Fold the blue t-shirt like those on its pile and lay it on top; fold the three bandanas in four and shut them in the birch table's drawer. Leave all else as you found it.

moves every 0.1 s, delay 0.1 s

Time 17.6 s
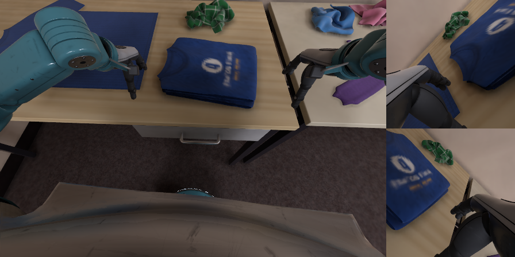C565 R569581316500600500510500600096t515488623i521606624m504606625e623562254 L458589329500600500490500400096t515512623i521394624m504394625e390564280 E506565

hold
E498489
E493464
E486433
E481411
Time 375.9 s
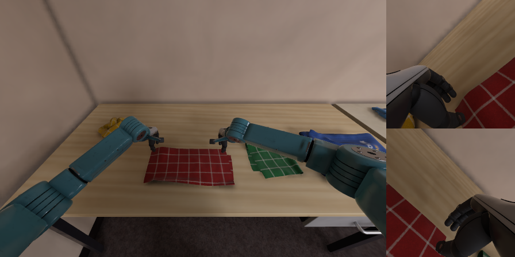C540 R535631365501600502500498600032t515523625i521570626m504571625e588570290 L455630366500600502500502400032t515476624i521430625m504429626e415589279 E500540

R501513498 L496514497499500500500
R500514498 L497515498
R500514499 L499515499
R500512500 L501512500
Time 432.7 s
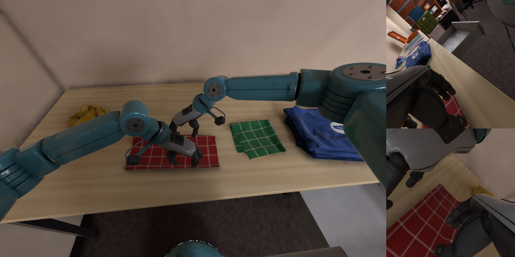C549 R494611334502600500400502498043t515518624i521576626m504576625e576544307 L494611305502600500400502498043t515482624i521424626m504424625e404574279 E494549

B525520500
B518514500
B510507500
hold
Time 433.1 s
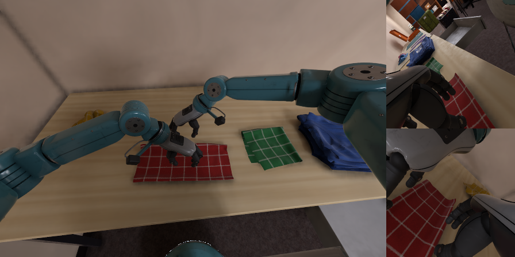C549 R494611334502600500400502498043t515518624i521576626m504576625e578544305 L494611305502600500400502498043t515482624i521424626m504424625e405574277 E494549

hold
hold
hold
hold
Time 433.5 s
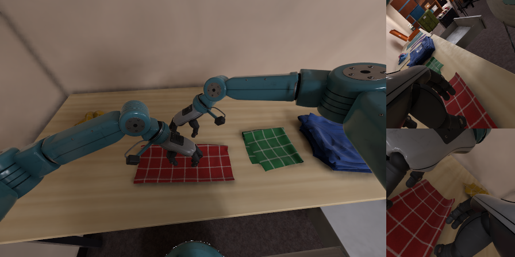C549 R494611334502600500400502498043t515518624i521576626m504576625e578544305 L494611305501600500400501498043t515482624i521424626m504424625e405574277 E494549

hold
hold
R500504499 L500504500
R499509499 L500509500
R499514498 L499514500
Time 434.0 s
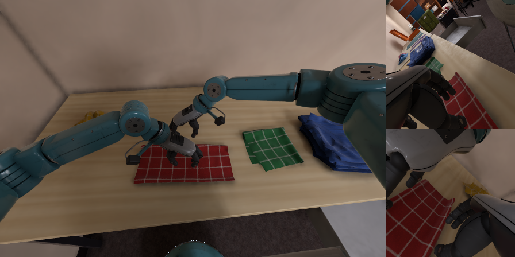C549 R493613334502600500400502498043t515518624i521576626m504576625e578545305 L494613305501600500400501498043t515482624i521424626m504424625e405575277 E494549

R499517498 L499518500i500501500
R499519498 L499520500
R499520497 L499520500
R499520497 L499520500
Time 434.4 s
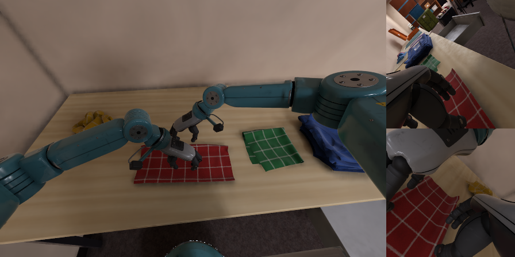C549 R493620333502600500400502498043t515518624i521576626m504576625e576549305 L493620305501600500400501498043t515482624i521424626m504424625e405578275 E494549

R498520497t500501500i500499500 L499520500m500501500
R498519498m500499500e495509500 L499520500
R499519498e496508499 L499520500
R500520498e496510499 L500520500
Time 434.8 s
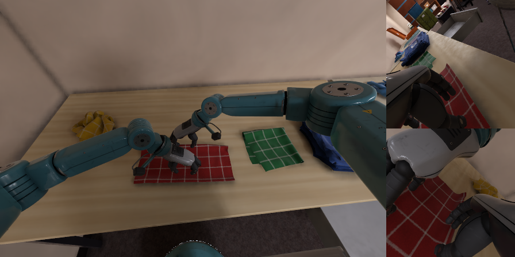C549 R493628332502600500400502498042t515518624i521575626m504576625e575554305 L493628305501600500400501498042t515482624i521425626m504425625e406581272 E494549

R500519499 L500519500
R500516500 L500515500
R500511500 L500511500
R500506500 L500506500
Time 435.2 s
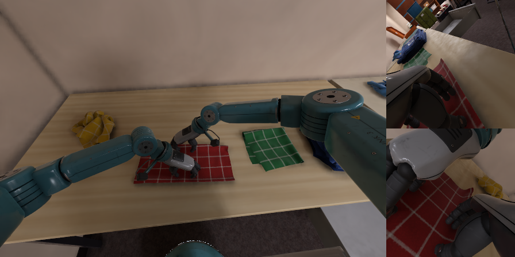C549 R492635331502600500400502498041t515519624i521575626m504575625e573558304 L493635305501600500400501498042t515482624i521425626m504425625e407584271 E494549

Lt501500500
Ri500501500
Rm500501501 Lt501499500
hold
Rt500502500i500499500 Lt501498500i500502500m500501500
Rt500507499i500495499m500498500 Lt501492499i500506499m500503499
Rt501513498i500492499m500496499 Lt501486498i499509498m500505499
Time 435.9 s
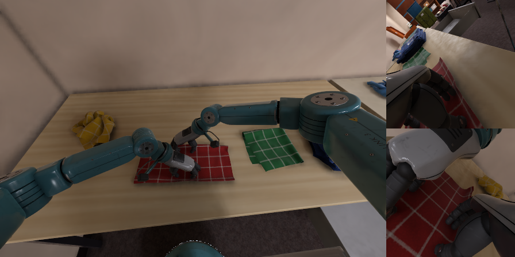C549 R492635332501600500400501498040t515519624i521574625m504574625e573558304 L493635305501600500400501498042t515482624i521425626m504425625e407584271 E494549

Rt501513498i500491499m500496499 Lt501485498i499509498m500505499
Rt501516496i500489498m500494499 Lt501483496i499511498m500506499
Rt501510498 Lt501489497m500505499
Rt500503499i500496499 Lt501496500i500504500m500504500
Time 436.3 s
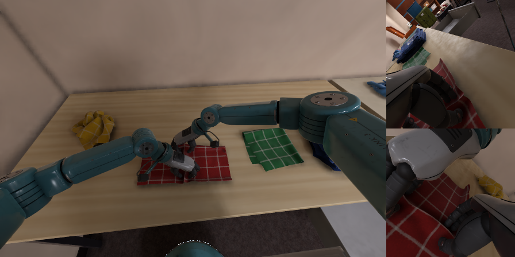C549 R492636332501600500400501498016t516535621i521564624m504568624e573558304 L493636305501600500400501498015t516465621i520437623m504432624e407584271 E494549

Rt499497502i500500501m500498501 Lt500503502i501500501
Rt499495502i500502501m500499501 Lt500505502
Rt499495502i500502501 Lt499506502i500496501m500499501
Rt500501500i500499500m500498500 Lt499508502i500495501
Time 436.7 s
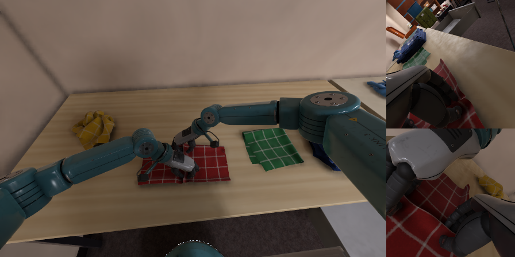C549 R492636332501600500400501498016t516533623i521562624m504566624e573558304 L493636305502600500400502498015t516466623i521438624m504435624e407584271 E494549

Rt500501500i500499500 Lt499508503i500494502m500499502
Rt500505499i500497500m500497500 Lt499504501i500497501m500498501
Rt501510497i500494498m500496499 Lt500496500i500502500m500501500
Ri500494499m500496500 Lt501489497i500508498m500504499
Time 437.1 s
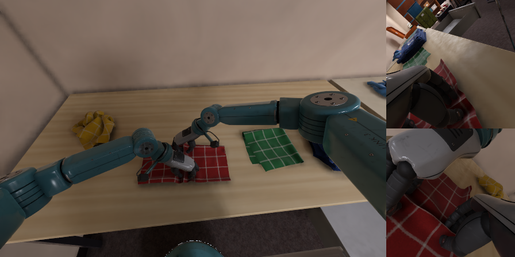C549 R492636332501600500400501498006t516539622i521558623m504562623e573558304 L493635305502600500400502498018t515468624i521435625m504434625e407584271 E494549

Rt500505498 Lt501487497i500509498m500504499
Rt501509497i499494498m500496499 Lt502484494i500511497m500506498
Rm500497499 Lt501487495
Rt501514495i499490497m500495499 Lt502484493i499510496m500506498
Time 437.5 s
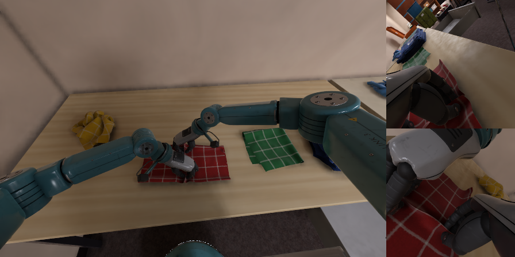C549 R492636332501600500400501498002t516541621i520557623m504559623e573558304 L493636305502600500400502498003t516459621i521442624m504439624e407584271 E494549

Rt502515494i500489496m500495499 Lt502484494i499511496m500505499
Rt502516494i500488496 Lt502483493i499512496m500505499
Rt502517493i500487495m501494498 Li500513495m501505498
Lt502482492i500514495m501506498
Rt502518493i499486495
Rm500494498 Lt502481492m500506498
Rt501518492m500493498 Li498515495
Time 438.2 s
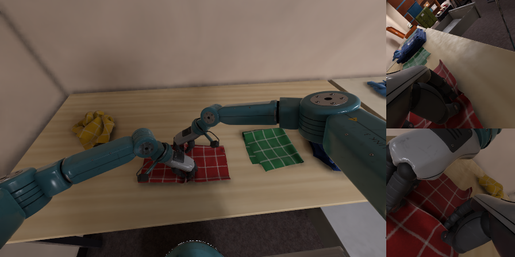C549 R492635332501600500400501498000t517542622i522556624m505557624e573558304 L493636305502600500400502498001t516458622i521442624m504442624e407584271 E494549

Rt502519492i498485494 Li498515494
Rt502519491m500492497 Lt502480491m500507498
Rt502520491i499484494 Li500516494
Lt502479491
Lm500506497
Ri498484493m500492497 Lt502478490i498516493
Lt502477490m500507497
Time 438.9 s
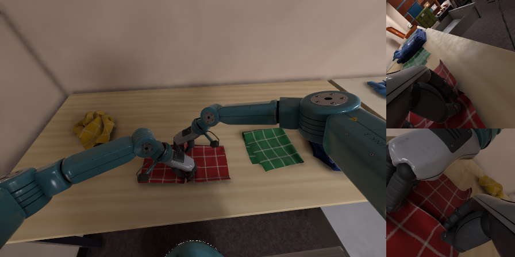C549 R492635332501600500400501498000t517542622i522555625m504556624e573558304 L493636305502600500400502498000t517459623i522443625m504443624e407584271 E494549

Rt502521491
hold
Li499517493
Rt503522490i500483493
R501502500 L500502500t502477489i498517493
R501497500 L500496499m501507497
R501490500500500500500m501492496 L500489499
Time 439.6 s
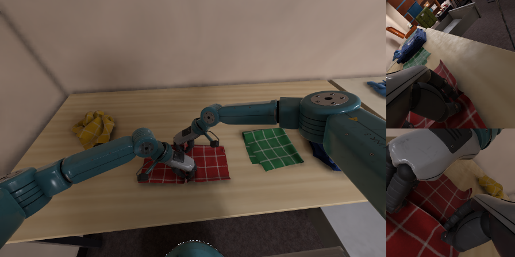C549 R492635331502600500400502498000t516541623i521555625m504555625e573558304 L493635305501600500400501498000t516458623i521442625m504444624e407584271 E494549

R501480501500500501500 L500479500500500501500
R500472501500500502500 L500473500
R500469500500499501500e506481502 L500470500500499501500
R500469500e504480502 L500470500
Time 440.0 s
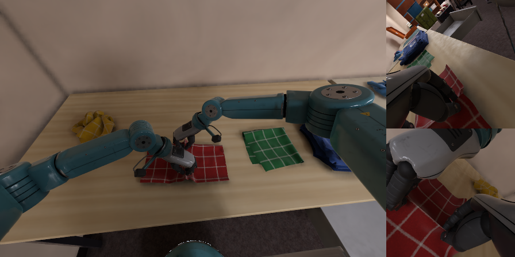C549 R492625332500600500400500498000t516541623i521555625m505555625e576552305 L493625305500600500400500498000t516458623i521442625m504445624e406580273 E494549

R499470500500499500500e504482501 L501469500500499500500
R499470500500499500500e504484501 L501469499500499500500
R499470499499498500500e502484501 L501470499499498500500
R499469500 L501470499
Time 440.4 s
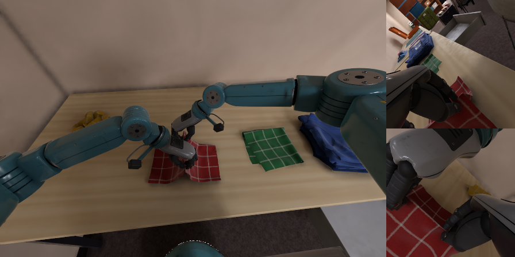C549 R492612331500600500400500496000t516541623i521555625m505555625e578545305 L493612305500600500400500496000t516458623i521442625m504445624e405574276 E494549

R499469499500498500500 L501469499500499500500
R500470499500498500500 L501470499500498500500
R500470499500498500500 L502470499500498500500
R499470499500498500500 L501470499500498500500
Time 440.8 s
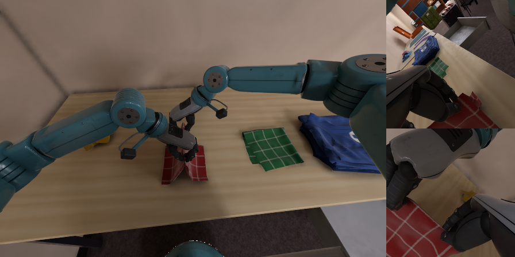C549 R492597331500600500400500493000t516541623i521555625m505555625e579539305 L494598304500600500400500493000t516458623i521442625m504445624e405569280 E494549

R499470499500498500500e500483499 L501470499500498500500
R499471499 L501471499
R499476500500499500500 L501476500500499500500
R499483500499499500500 L501483500500499500500e500487505
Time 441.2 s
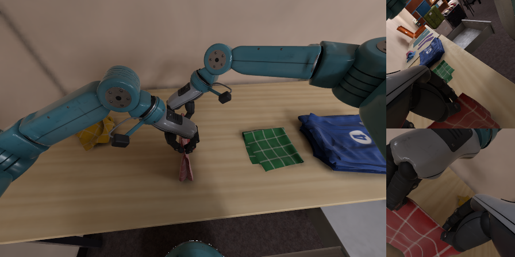C549 R492587331500600500400500491000t516542623i521555625m505555625e579533305 L494587304500600500400500491000t516458623i521442625m504445624e406563282 E494549

R499491500 L500491500e500491503
R499497500500499500500
hold
hold
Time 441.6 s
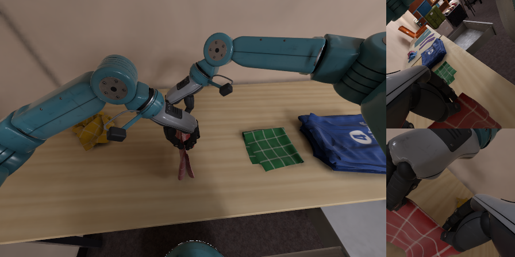C549 R491585331500600500401500490000t516542623i521555625m505555625e579532305 L494585304500600500400500491000t516458623i521442625m504445624e406561283 E494549

hold
hold
R501500500
hold
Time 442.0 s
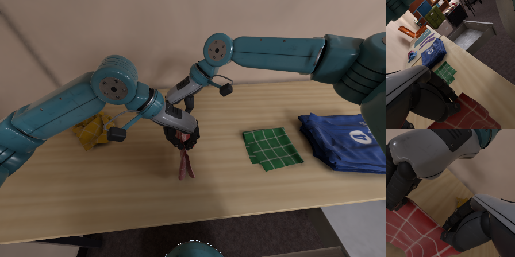C549 R492585331500600500401500490000t516542623i521555625m505555625e579532305 L494585304500600500400500491000t516458623i521442625m504445624e406561283 E494549

R501500500
hold
hold
hold
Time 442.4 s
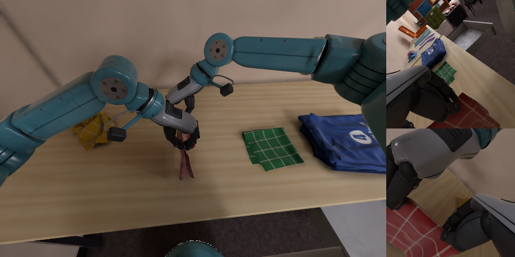C549 R492585331500600500401500490000t516542623i521555625m505555625e579532305 L494585304500600500400500491000t516458623i521442625m504445624e406561283 E494549

hold
hold
hold
hold
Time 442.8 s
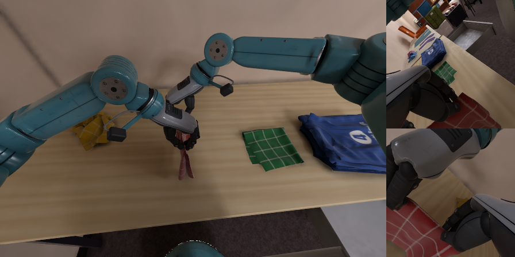C549 R492585331500600500401500490000t516542623i521555625m505555625e579532305 L494585304500600500400500491000t516458623i521442625m504445624e406561283 E494549

hold
B496497500
B490492500
B483487500
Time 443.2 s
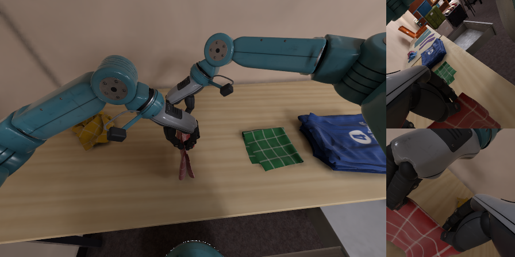C549 R492585330500600500401500490000t516542623i521555625m505555625e580532304 L494585304500600500400500491000t516458623i521442625m504445624e406561283 E494549

L502499498 B476482500
B469476500
B463471500
B458467499
